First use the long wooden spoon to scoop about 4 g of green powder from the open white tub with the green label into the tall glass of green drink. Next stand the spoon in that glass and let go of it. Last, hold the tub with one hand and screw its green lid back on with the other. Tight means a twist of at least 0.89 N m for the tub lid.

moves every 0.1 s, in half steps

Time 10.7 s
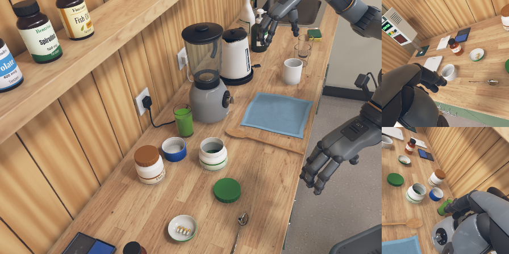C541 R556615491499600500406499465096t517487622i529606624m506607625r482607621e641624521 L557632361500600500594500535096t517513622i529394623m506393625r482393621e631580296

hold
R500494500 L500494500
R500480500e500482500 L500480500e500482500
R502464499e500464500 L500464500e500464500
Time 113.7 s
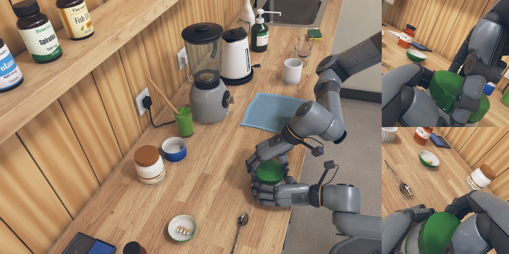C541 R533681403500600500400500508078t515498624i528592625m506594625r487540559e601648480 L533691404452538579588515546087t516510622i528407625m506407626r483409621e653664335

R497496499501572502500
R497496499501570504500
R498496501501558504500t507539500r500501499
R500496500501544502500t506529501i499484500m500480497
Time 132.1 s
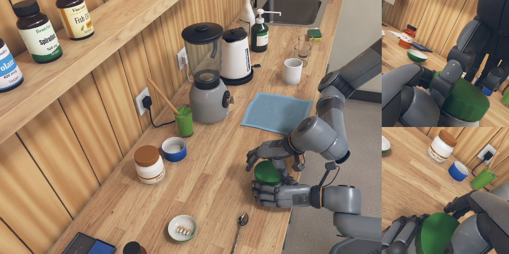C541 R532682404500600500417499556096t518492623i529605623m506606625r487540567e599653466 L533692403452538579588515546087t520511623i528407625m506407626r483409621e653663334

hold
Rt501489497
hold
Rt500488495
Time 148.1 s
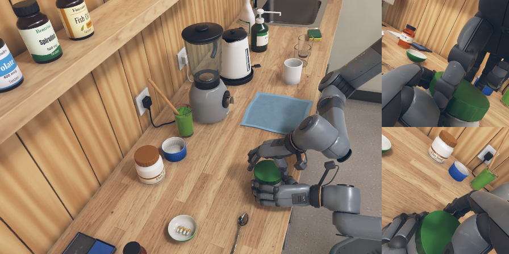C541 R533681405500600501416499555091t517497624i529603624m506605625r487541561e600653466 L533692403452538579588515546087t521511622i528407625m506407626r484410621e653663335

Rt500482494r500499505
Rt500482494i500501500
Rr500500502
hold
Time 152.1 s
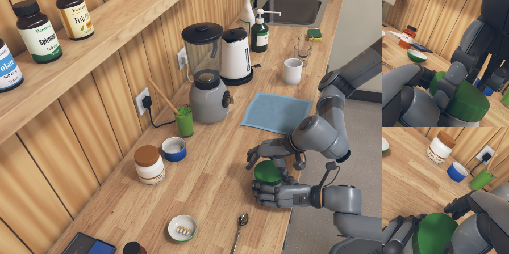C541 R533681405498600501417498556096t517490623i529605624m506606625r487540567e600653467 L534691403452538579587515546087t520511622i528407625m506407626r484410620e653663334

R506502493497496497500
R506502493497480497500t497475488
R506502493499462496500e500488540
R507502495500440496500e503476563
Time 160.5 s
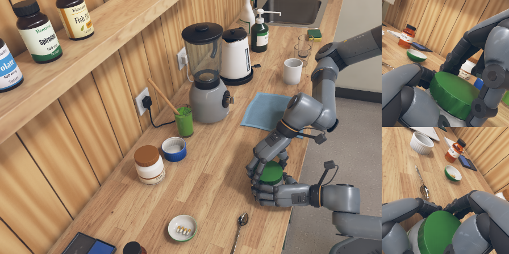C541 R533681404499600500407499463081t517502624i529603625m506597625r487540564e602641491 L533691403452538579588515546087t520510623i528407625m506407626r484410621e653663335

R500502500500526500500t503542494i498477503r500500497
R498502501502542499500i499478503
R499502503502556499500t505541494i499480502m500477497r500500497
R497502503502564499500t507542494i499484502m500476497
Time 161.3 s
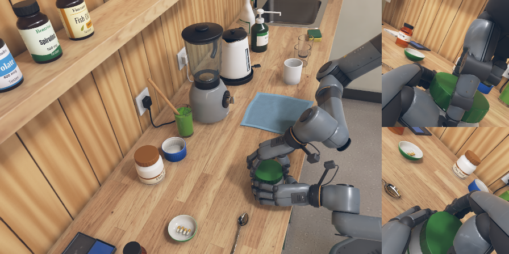C541 R534681404500600500403500526078t510503623i528597626m506598625r487541558e601650476 L533691404454539580589514544087t518510622i528408625m506407626r484410621e651662333

hold
R500500504t516541495m499475498r500501499
Lt504457503
Rt516542494m499475497
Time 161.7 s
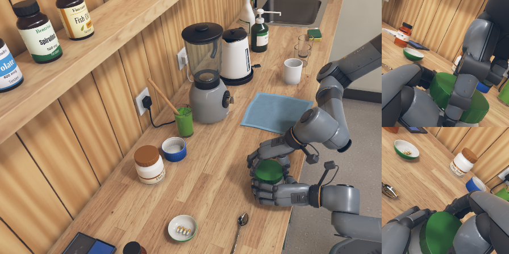C541 R534681404499600500404499528078t511503624i528597626m506598625r487542557e601650476 L533691404455539581589514543087t518510622i528408625m506407626r483410621e650661332

R499500503502516499500
R499500503502524499500t517542494m499475497
R499500503500526500500i498486502m499475498
R497500503500526500500t518542494i498486502m498475498 Lt505457503
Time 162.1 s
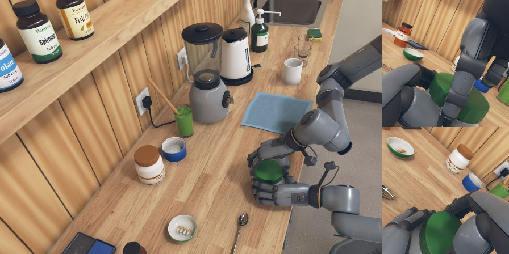C541 R534681404499600500407499535078t511503624i528597626m506598625r486542557e600651473 L534691404456539581590515542087t518510622i528408625m506407626r484410621e650661331

R497500503500522500500i498486502m498475498
R499500503t518543494i498486502m498475498
Ri498486502m498475498 Lt507457503r500506500
Ri498486502m498475497
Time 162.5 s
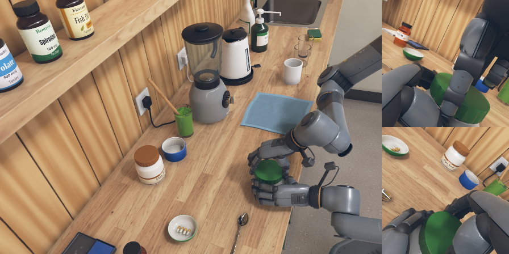C541 R534681404499600500408499540078t513503624i528597626m506598625r486542557e600652472 L534691404456539581590514542087t518511622i528408625m506407626r484410621e650661330

Rt518543493i498486502m498475497 Lt505467504i498518500m500518498r500505500
Ri498486502m498475497 Lt501489503i499506501m500507500r500501500
Rt518543493i498486502m498475497 Lt499500500i500499500m500499500r500499500
Rt515543493i498486502m498476498 Lt499501499i500499500m500499500r500498500
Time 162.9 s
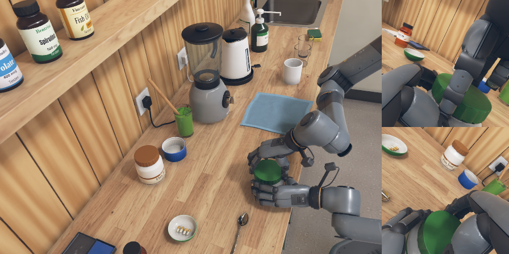C541 R534681404499600500409499541078t522503624i528598626m506596625r486542557e600652472 L533691403455539580589515543091t518513622i528405625m506405627r484411621e650661331

Rt507543493i498485502m498477498 Lt500501499i500499500m500499500r500497500
Rt500543494i498486502m498479498 Lt500501499m500499500r500498500
Rt497543494m498480498 Lt500505497i500495501m500494500r499494500
Rt496543494m498480498 Lt499513494i502483495m500484495r498482499
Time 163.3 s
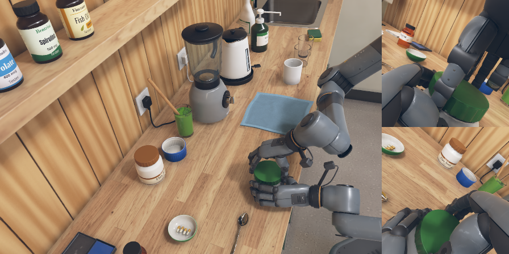C541 R534681404499600500410499544077t527503624i528598625m506595625r486542557e600652471 L533692403453539579588515545096t518516620i528401625m506402627r483406621e652663334

Rt497543494m498479498 Lt499510496i502481493m500483494r498480496
Rt497542494m499479498 Lt500504498i502486493m500489495
Ri499486502m499478498 Lt500498500i500497498
Ri499486502m499478498 L502498495t500497501i500502501
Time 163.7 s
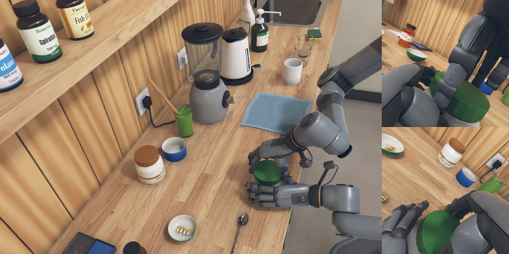C541 R534681404499600500410499544078t522503624i528598625m506596625r486542557e600652471 L533692404452539579588514546096t517525616i530384618m506386621r481386617e653663335

Rt500542493i500486502m499477497 L505498492t500497501
L509496484t500497501i500502501
Rt499542494i500487502m499477498 L514492475
Ri500486502m499477498 L520488469
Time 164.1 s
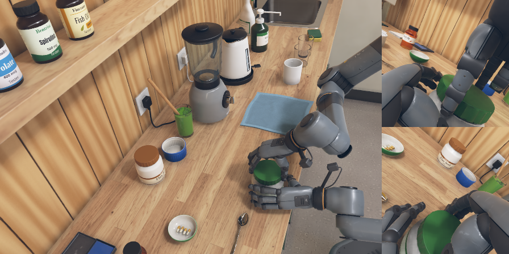C541 R534681404499600500410499544078t520503624i528598625m506597625r486542557e600652471 L535691400452539579588514546096t517521618i530387620m506386621r481386617e656664333

Ri500487502m499476498 L524484463
Ri500487502m499476497 L528476455
Ri500487502m499476497 L529468448
Ri501487502m499476497 L532458445
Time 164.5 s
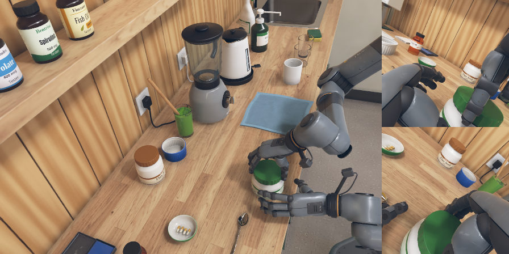C541 R534681404499600500410499544078t519503624i528598625m506597625r486542557e600652471 L541686390452539579588514546096t517520618i530387620m506386621r481386617e665666328

Rt501542494i501487502m499476498 L534452444
Ri501487502m499476498 L532456449
Ri501487502m499476498 L527462458
Ri501487502m499475498 L518472469
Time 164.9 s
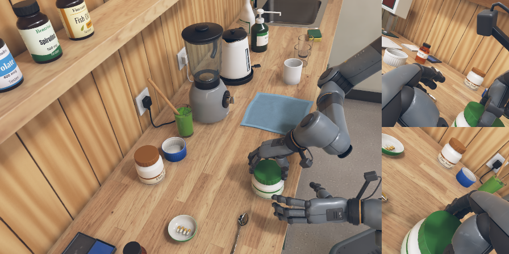C541 R534681404499600500410499544078t517503624i528598625m506597625r486542557e600652471 L547677379452539579588514546096t517520618i530387620m506386621r481386617e674666322

Ri501487502m499475497 L512484480
Ri501487502m499475497 L505494492
Ri501487502m499475498 L501498497
Ri501487502m499475498
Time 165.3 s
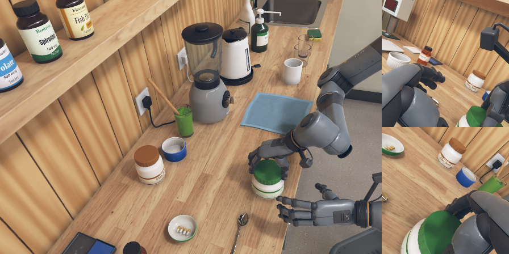C541 R534681404499600500410499544078t517503624i528598625m506597625r486542557e600652471 L549674377452539579588514546096t517520618i530387620m506386621r481386617e676665320

Ri501488502m499475498
Ri501488502m499475497
R500496500i501488502m499475497
R500488500i501488502m499475498
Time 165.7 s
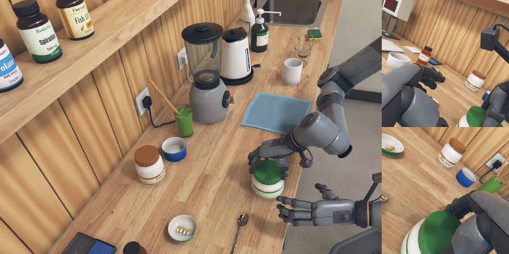C541 R534681404499600500410499544078t517503624i528598625m506597625r486542557e600652471 L549674377452538579588514546096t517520618i530387620m506386621r481386617e676665320

R498472501i501488502m499475498
R495460504t502542494i501488502m499475498
R482454513500496500500i501488502m499475498
R468456527500492500500i501488502m499475497
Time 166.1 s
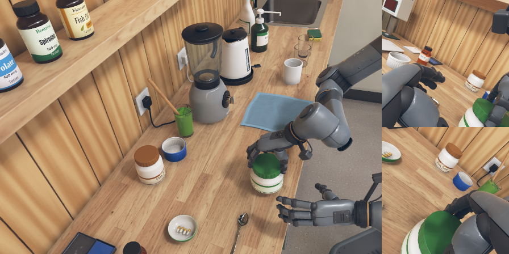C541 R532674405499600500410499543078t517503624i528598625m506598625r486542557e598650471 L549674377452538579588514546096t517520618i530387620m506386621r481386617e676665320

R448468543500486500500i502488502m499475497e482472532
R432482556502484499500i502488502m499475497e486468542 L499500503e499500498
R420492565500482500500i502488502m499475498e492468541 Le499498498
R416498566500480500500i502488502m499475498e495470538
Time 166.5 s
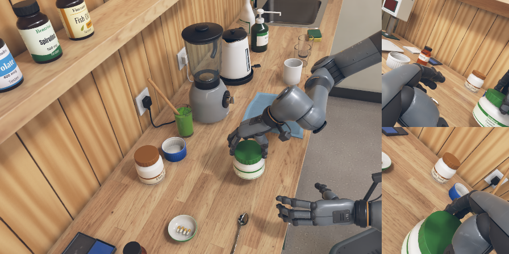C541 R518669417500600500405500532078t517504624i528598625m506598625r486542557e595644479 L549674377452538579588515546096t517520618i530387620m506386621r481386617e676665320

R417500568500480500500i502488502m499475498e494470534
R417500568498480501500i502488502m499475497
R424506563498480501500i502488502m499475497
R433514555500484500500i502488502m499475498
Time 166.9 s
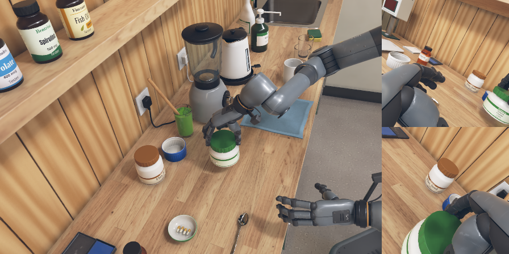C541 R500670431500600500402501517078t517504624i528598625m506598625r486542557e593638484 L549674377452538579588514546096t517520618i530387620m506386621r481386617e676666320

R450524543501488502500i502488502m499475498
R469536525501492502500i502489502m499475498
R487542511i502489502m499475498
R497538503i502489502m499475498
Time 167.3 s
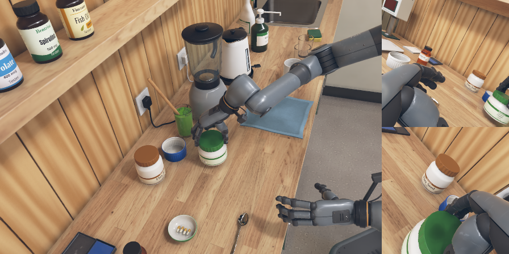C541 R492676438500600500401500511078t517504624i528598625m506598625r486542557e593637484 L549674377452538579588514546096t517520618i530387620m506386621r481386617e676666320

R500528500i502488502m499474497
R500520500t503541494i502488502m499474497
R502512499i502488502m499474497
R502506499i502489502m499474498
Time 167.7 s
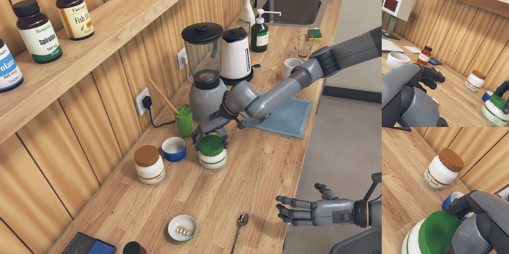C541 R492681438500600500401500511078t517504624i528598625m506598625r486542557e594639483 L549674377452538579588514546096t517520618i530387620m506386621r481386617e676666320

Ri502489502m499474498
Ri502489502m499474497
Ri502489502m498474497
Ri502489502m498474498
